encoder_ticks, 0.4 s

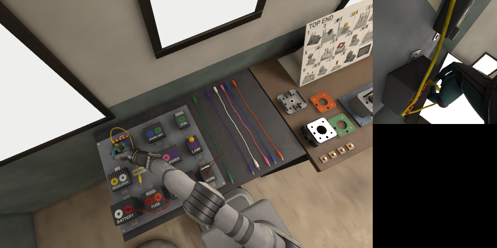R joints -31 62 -4 75 -28 -37 -59, 650 348 73, 95 10 -28, -12 99 -3, 1, tips 13 29 90, 15 48 92, 6 37 53. Torso joints 583. Base. Camera 282 130 901, 35 -11 -93, -45 -89 -6
1700,2756,1998,2903,1730,1624,1380,1,13,29,90,15,48,92,6,37,53,583,0,0,2048

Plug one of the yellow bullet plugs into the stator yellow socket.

1702,2781,1996,2889,1734,1619,1375,0,19,54,73,21,25,71,5,37,53,583,0,0,2048
